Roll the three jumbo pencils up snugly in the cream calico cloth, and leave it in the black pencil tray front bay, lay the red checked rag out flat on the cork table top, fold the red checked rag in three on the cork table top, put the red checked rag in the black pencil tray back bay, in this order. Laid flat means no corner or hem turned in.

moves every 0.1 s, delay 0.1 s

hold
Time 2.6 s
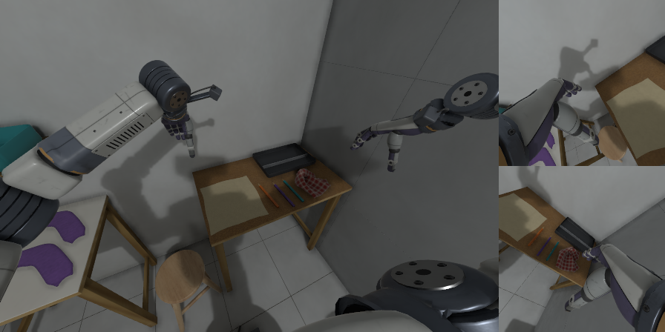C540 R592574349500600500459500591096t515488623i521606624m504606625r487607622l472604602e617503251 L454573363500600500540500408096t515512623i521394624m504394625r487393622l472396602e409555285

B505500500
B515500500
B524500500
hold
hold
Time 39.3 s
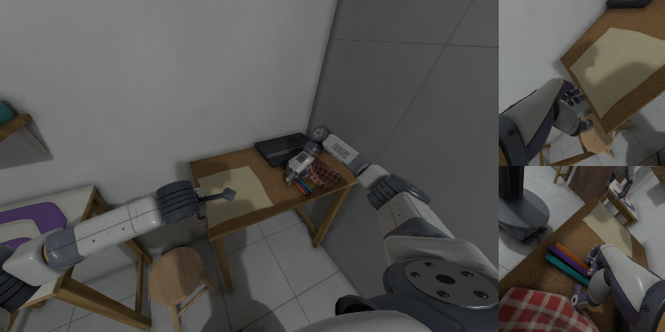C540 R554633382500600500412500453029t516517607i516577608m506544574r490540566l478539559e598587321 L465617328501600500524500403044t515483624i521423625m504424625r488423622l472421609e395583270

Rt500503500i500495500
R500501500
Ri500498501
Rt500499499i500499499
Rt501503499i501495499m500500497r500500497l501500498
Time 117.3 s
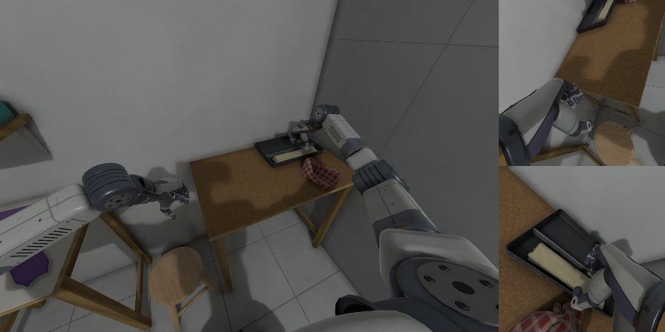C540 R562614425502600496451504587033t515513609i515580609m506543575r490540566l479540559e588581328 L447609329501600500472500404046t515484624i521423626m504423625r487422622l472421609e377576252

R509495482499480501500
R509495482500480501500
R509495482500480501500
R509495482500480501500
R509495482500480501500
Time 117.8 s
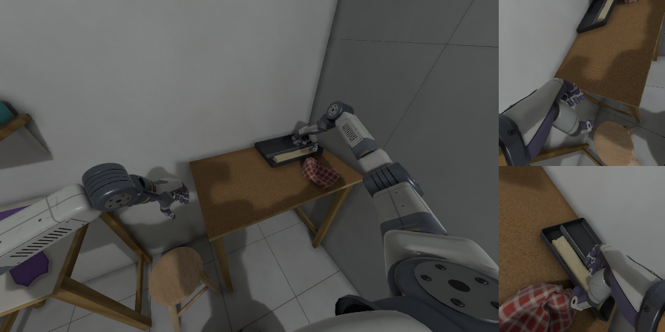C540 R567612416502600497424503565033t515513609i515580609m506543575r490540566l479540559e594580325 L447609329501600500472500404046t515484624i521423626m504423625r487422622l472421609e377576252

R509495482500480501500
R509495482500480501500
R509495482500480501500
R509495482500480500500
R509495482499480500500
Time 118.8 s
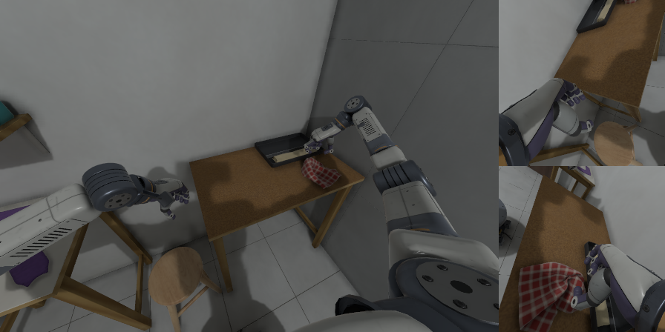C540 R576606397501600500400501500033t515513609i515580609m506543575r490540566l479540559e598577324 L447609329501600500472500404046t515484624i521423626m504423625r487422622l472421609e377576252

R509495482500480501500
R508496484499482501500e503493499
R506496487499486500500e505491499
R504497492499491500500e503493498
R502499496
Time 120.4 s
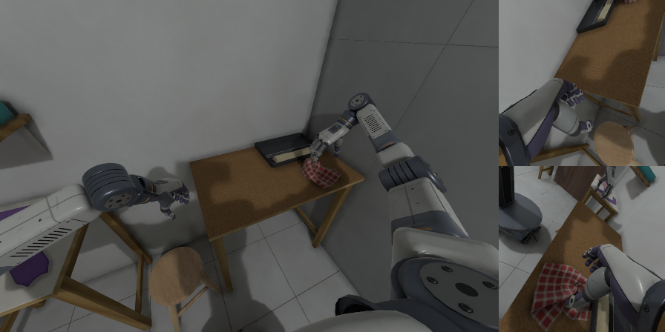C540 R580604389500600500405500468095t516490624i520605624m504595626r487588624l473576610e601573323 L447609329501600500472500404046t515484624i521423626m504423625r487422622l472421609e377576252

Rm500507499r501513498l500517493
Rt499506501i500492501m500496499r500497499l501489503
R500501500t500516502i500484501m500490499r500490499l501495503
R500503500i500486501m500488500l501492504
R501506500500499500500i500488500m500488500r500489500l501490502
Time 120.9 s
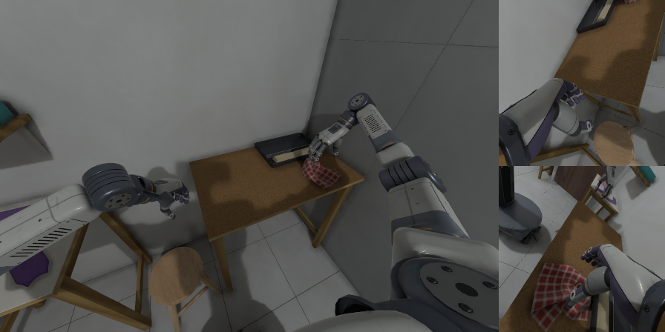C540 R580604389500600500405500468083t515497624i521593625m504597625r487594622l472594608e601574323 L447609329501600500472500404046t515484624i521423626m504423625r487422622l472421609e377576252

R501508500500498500500i500488500m500488500r500488500
R501509499500498500500t500502498i500490500m500488500r500489500l500495500
R500509499500498500500t500508499i500495500m500495500r500495500l500498499
R501509499500498500500t500510500i500498500m500495500r500497500
R501510500500498500500t499500500i500498500m500499500r500499500
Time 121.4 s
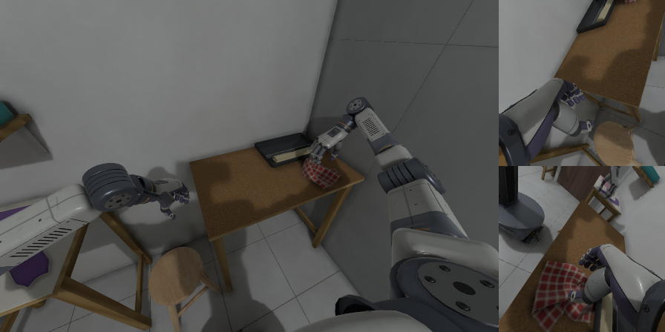C540 R581608389500600500406500465057t515509624i521580626m504582625r487581622l473582609e600575323 L447609329501600500472500404046t515484624i521423626m504423625r487422622l472421609e377576252

R501510500500498500500t500503500i500499500m500498500
R500509500500498500500t500501500i500499500
R501509499
R501510499500498500500t500501500m500499500
R501510500500498500500t500501500
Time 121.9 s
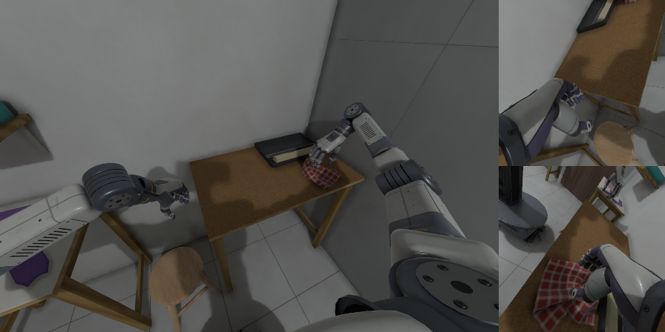C540 R581613388500600500407500462052t515512625i521578626m504579625r488580622l473582609e600576323 L447609329501600500472500404046t515484624i521423626m504423625r487422622l472421609e377576252

R500511500500498500500t500502500
R501515500t500502500i500501500
R501519500
R500522500
R500523500
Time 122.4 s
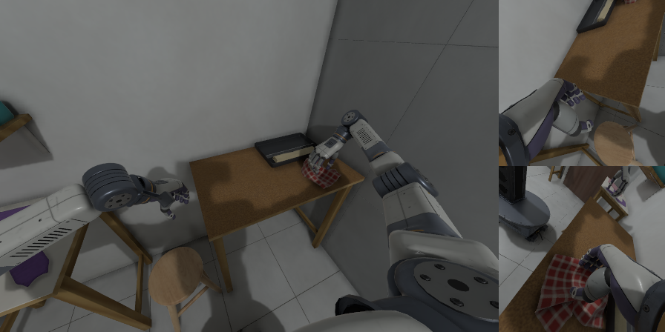C540 R582621388500600500408500460050t515514625i521579626m504579625r488580622l473582609e599579323 L447609329501600500472500404046t515484624i521423626m504423625r487422622l472421609e377576252

R500520500
R500516500
R500510500
hold
R500505500
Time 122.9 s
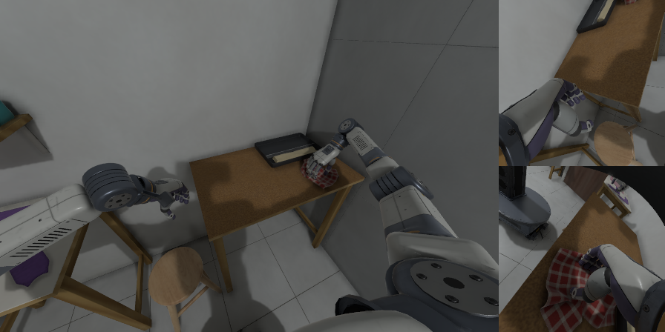C540 R582628389500600500408500460050t515514624i521579625m504579625r488580622l473582609e598582323 L447609329501600500472501404046t515484624i521423626m504423625r487422622l472421609e377576252

Rt500501500
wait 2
Rt500502500
R500504500
R495504498
R489504495
R479504490
R470504486499501500500t500503500i501501500e513508487
R464504483
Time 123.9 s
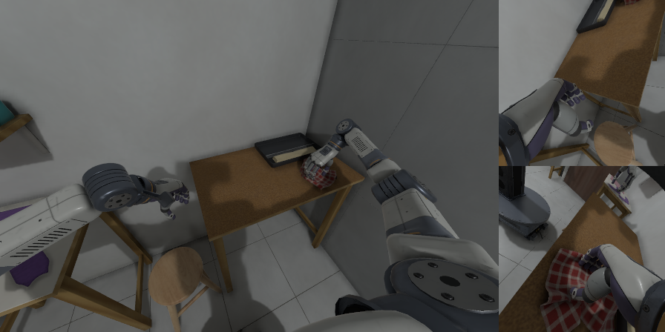C540 R577628387500600500408500460050t515513624i521578625m504579625r488580622l473582609e600584321 L447609329501600500472501404046t515484624i521423626m504423625r487422622l472421609e377576252

R462504482499502501500
R460504482500502501500t500503500i500503500
R461503483
R461503482499501500500m500501500
R461503482499502500500i500504501
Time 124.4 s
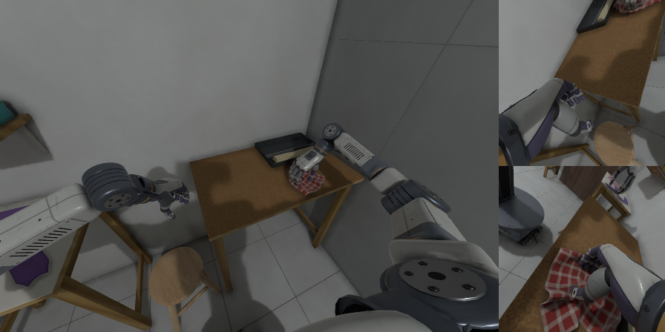C540 R559628378500600501407500463048t515515624i521577625m504578625r488580622l473582609e605587315 L447609329501600500472501404046t515484624i521423626m504423625r487422622l472421609e377576252

R461503482
R460503482500502501500
R460503482500502501500
R460503483500504500500t500499500i500504500
R461503485500508499500
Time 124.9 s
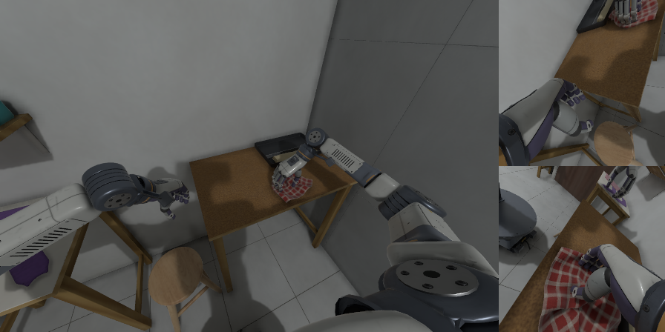C540 R539628369500600500406500466048t515516624i521578625m504579625r488580622l473582609e604591314 L447609329501600500472501404046t515484624i521423626m504423625r487422622l472421609e377576252

R461503487500513500500e495505501
R461503489500517500500t500499500
R461503491500519500500
R461503492499520500500
R462502494500520500500
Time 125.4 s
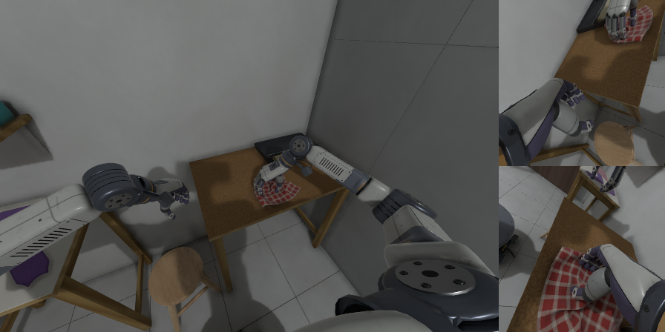C540 R520628364500600500401500488049t515515624i521579625m504579625r488580622l473582609e601594314 L447609329501600500472501404046t515484624i521423626m504423625r487422622l472421609e377576252

R464502497500521500500
R466502500500521500500
R469502504500521500500i499502501
R469502506500521499500
R470502507500521499500i500501501
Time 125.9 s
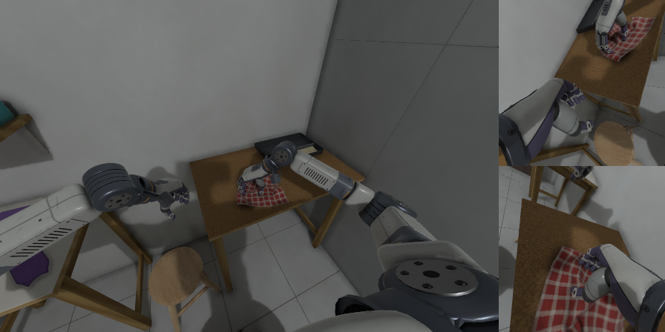C540 R503628363499600500403500523050t515515624i521580625m504579625r488580622l473582609e594599317 L447609329501600500472500404046t515484624i521423626m504423625r487422622l472421609e377576252

R470503507500521500500
R472503508500520500500
R473503509500521499500i500502500
R476503512500521499500
R478503514500521499500
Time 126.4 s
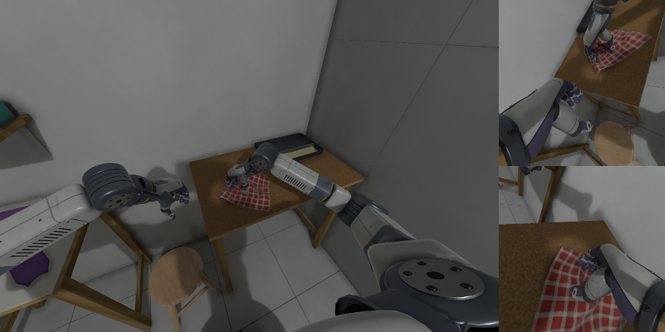C540 R489628367499600500417500556049t515515624i521579626m504579625r488580622l473582609e581604321 L447609329501600500472501404046t515484624i521423626m504423625r487422622l472421609e377576252

R480503515500520499500
R480503516500521499500
R481503517500521499500i501503500
R481503517500521500500
R482503519500521500500
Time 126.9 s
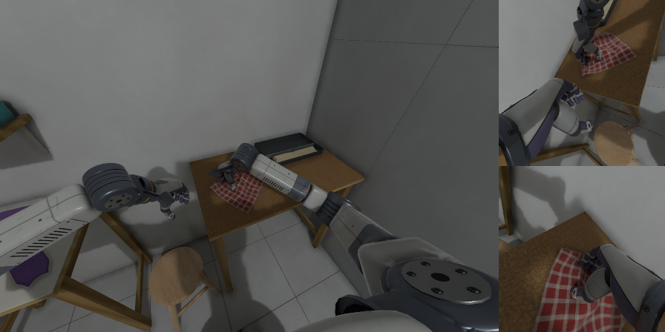C540 R478628374500600500442500582049t515515624i521578626m504579625r488580622l473582609e565606324 L447609329501600500472501404046t515484624i521423626m504423625r487422622l472421609e377576252

R482502521499521499500i500503500
R483502525499521499500
R484503528500521499500
R485503529500521499500
R485502529500520499500
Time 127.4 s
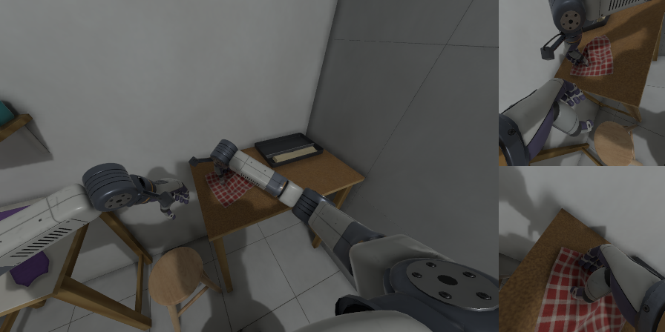C540 R470628385500600500474500597049t515515624i521579625m504579625r488580622l473582609e548604326 L447609329501600500472501404046t515484624i521423626m504423625r487422622l472421609e377576252

R487498526500518500500
R489493522500515500500
R494485515500510500500
R498477507i500499500e492483507
R506475502501499500500i500498500
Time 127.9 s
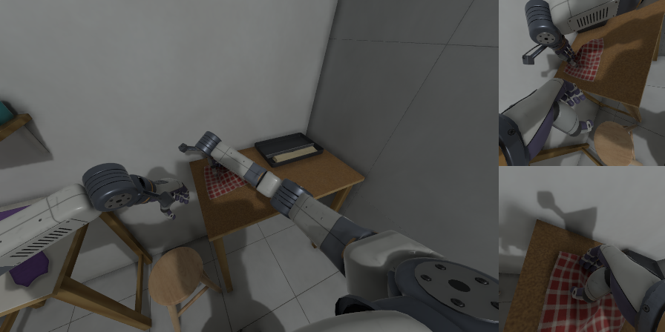C540 R464626397500600499502501600051t515515624i521581626m504579625r488580622l473582609e532596328 L447609329501600500472500404046t515484624i521423626m504423625r487422622l472421609e377576252

R514477501501494500500
R525483500500488500500
R534486499500484500500i500499500
R539490499500481500500
R541490499500480500500
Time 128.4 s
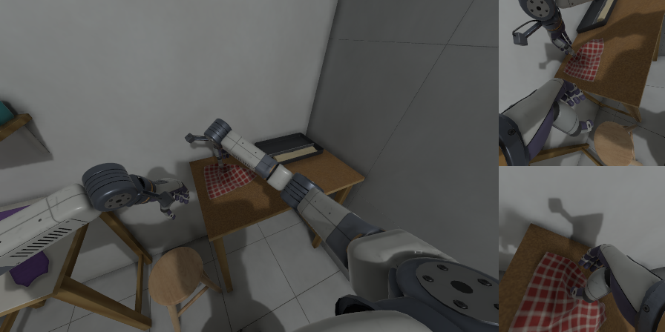C540 R473615397500600500488500599050t515515624i521579626m504579625r488580622l473582609e542595331 L447609329501600500472501404046t515484624i521423626m504423625r487422622l472421609e377576252

R541490499499480500500
R541490499499480500500
R541491499500480500500
R542490499500480500500
R539491499500480500500
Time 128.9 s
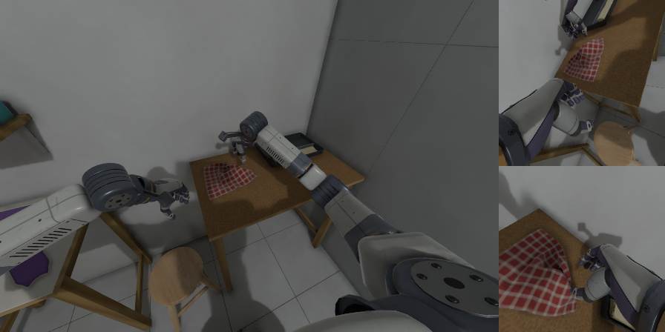C540 R493610397500600500454500589049t515515624i521579626m504579625r488580622l473582609e565596330 L447609329501600500472501404046t515484624i521423626m504423625r487422622l472421609e377576252

R536491499500482500500
R528494499500486500500
R519496500499491500500
R509498500499495500500
hold
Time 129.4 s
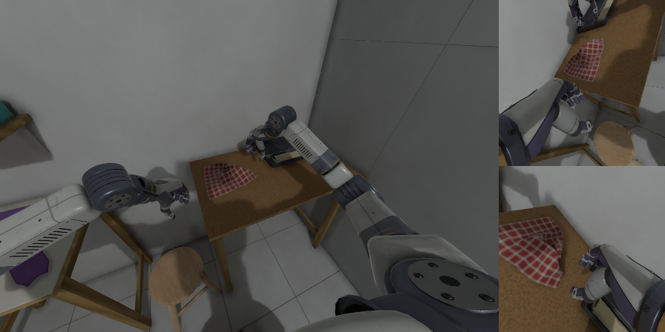C540 R509607396500600500432500573049t515515624i521579626m504579625r488580622l473582609e579593327 L447609329501600500472501404046t515484624i521423626m504423625r487422622l472421609e377576252

R500500500
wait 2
R499502499501498501500t500502500i500499500r500496500l500496500 L503501504501500500500t500498500i500502500m500502500r500502500l501502500
R498504498501494502500 L506503510502501500500
R496507497502490504500 L510506518504501499500
R495510496502486505500i500499500m500499500 L513508524505502498500
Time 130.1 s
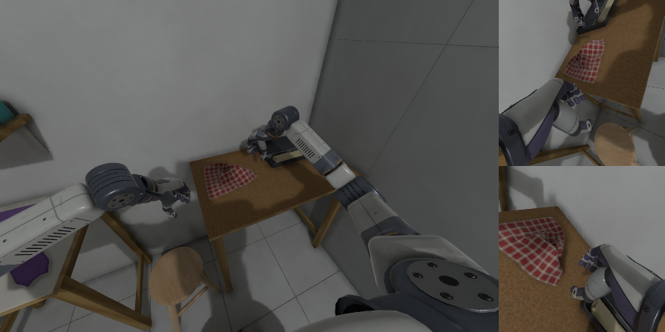C540 R510607396499600501428498570048t515516624i521578626m504579625r488577622l473579609e580594327 L448609331501600501472502404043t515483624i521424626m504424625r488423622l473422609e378577253

R494512495503483506500t500501500i500499500 L517509528506502498500
R494511495503482506500i500499500 L518510530507502498500
R493512495503481506500t500502500i500498500m500497500 L518510531507502498500
R493512495503481507500m500499500 L517510531507502497500
R493512495503482507500t500501500m500498500 L517510531507502497500
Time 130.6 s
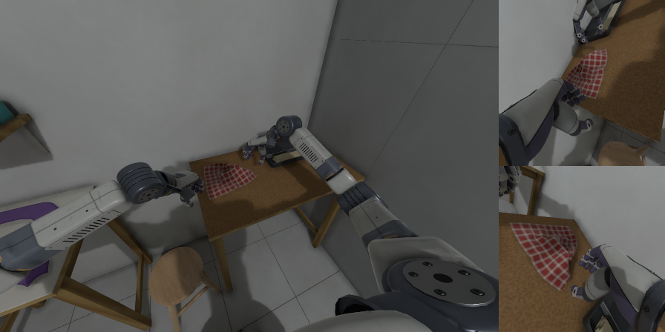C540 R506612394488599504412488546045t515517624i521577626m504578625r488576622l473578609e581598324 L456614345504599512468512406042t515482624i521425626m504425625r488424622l473422609e385582261

R493512495503482506500 L517510530507502498500
R493514495503483506500 L517511528507502498500
R494515496502485505500m500499500 L514513524506502498500
R496518497502489504500 L510517517e511508506
R498519499501494502500 L506518510503501499500
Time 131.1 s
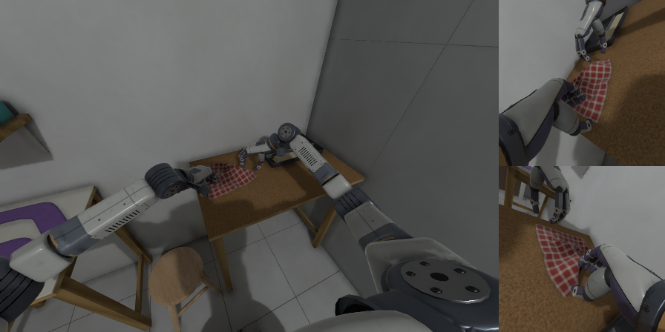C540 R502619391476597503404476516043t515518624i521576626m504576625r488576622l473578609e578602323 L465619360509597522466524409042t515482624i521425626m504425625r488424622l473422609e394588268

R499519499 L503518504
R499515500500499500500 L501515501
R500510500 L499509500
R501505500 L499505500
hold
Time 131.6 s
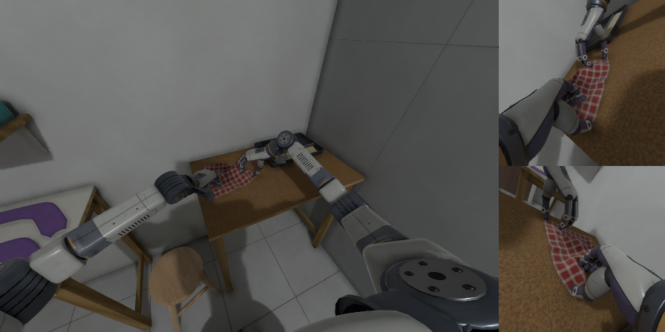C540 R502627391474597503404474510042t515519624i521576626m504575625r488576622l473578609e576604322 L467626363510596525465527410042t515481624i521425626m504425625r488424622l473422609e397591268

R500504501 L500505501
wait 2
Rt501498500 L499505501
R501504499 L500505500t500502500
R503504495500501501500 L501505497
R508503489500503501500 L503505493
R512503482500504501500t501497501e526506484 L506504488t502503501
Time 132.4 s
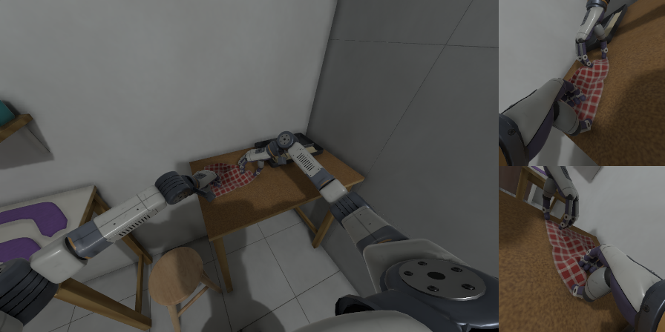C540 R502627390474596503404474511041t514520624i521576626m504575625r488576622l473578609e577605321 L467627363510596525465526410040t514480624i521425626m504425625r488424622l473422609e397591268

R515503477500505501500t502496501 L509503484t503505501
R517503474499505502500t502495501 L510503482t503507502
R517503473499505502500t502494501 L510503481
R517503473499505501500 L510503481t503507501
R517503473499506500500t502493501 L511504482t503508501
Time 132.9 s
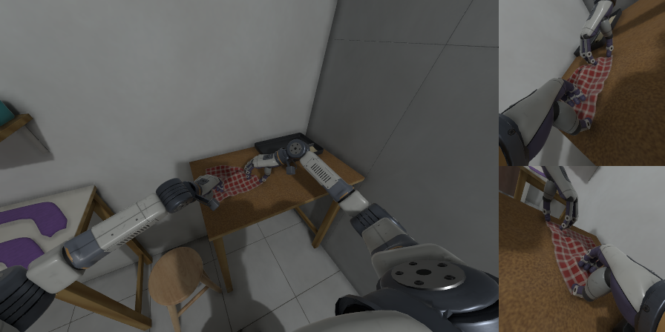C540 R509626379472596506406471518040t515521624i521576626m504575625r488576622l473578609e592607312 L471626355510596525465527410039t514479624i521425626m504425625r488424622l473422609e396594266

R516504473499506499500 L512504482e500504497
R516504473499505499500 L512504482t503508501
R515504474499505498500t501493501 L511504483
R513504478499504498500 L510504486
R509504484499503499500 L508505489
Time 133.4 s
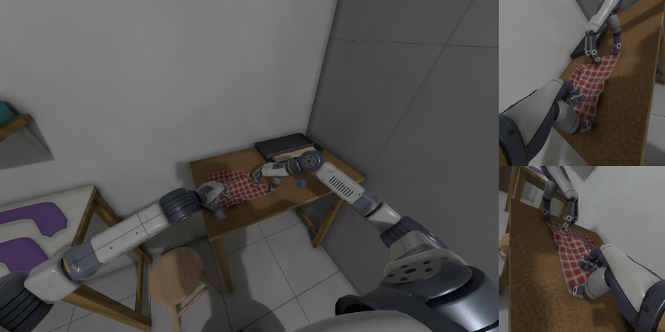C540 R517627367474596508408473527041t515520624i521576626m504575625r488576622l473578609e606606300 L476626347510596525465527410041t515481625i521425626m504425625r488424622l473422609e396596264

R505504491 L505505493t503507500
R502504496499501500500t502493500
R501504498
hold
Lt504507501
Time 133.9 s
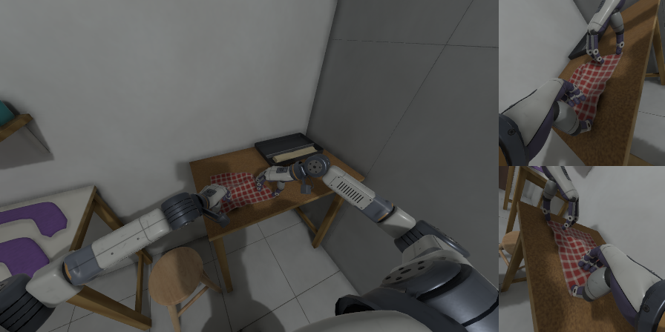C540 R520626362475597509408474530042t515518624i521576626m504575625r488576622l473578609e610604297 L478626344510596525465527410042t515482624i521425626m504425625r488424622l473422609e396597264

hold
R500504499499498498500 L500504500498500501500
R499505499498496496500 L501505500495500502500
R498505499497493493500 L501505501492500503500
R497505499497491490500t501495501 L501506502490499503500
R497505499497491489500 L501506502489499504500t502506500
